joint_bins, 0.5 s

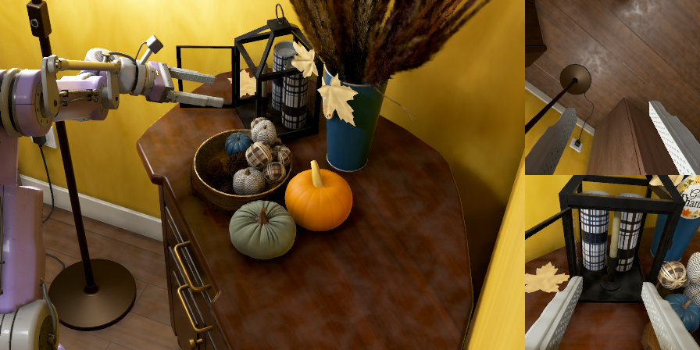R joints 29 37 119 -65 66 -90, 427 -676 111, -12 -92 -38, -99 13 0, 65. L joints -26 43 56 -5 81 27, 531 -87 261, 0 0 -100, 0 100 0, 80. Torso joints 218. Camera -895 -207 1235, 66 -29 -70, -39 -92 2

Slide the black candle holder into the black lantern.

118 119 125 126 138 133 255 128 128 128 128 128 128 255 128
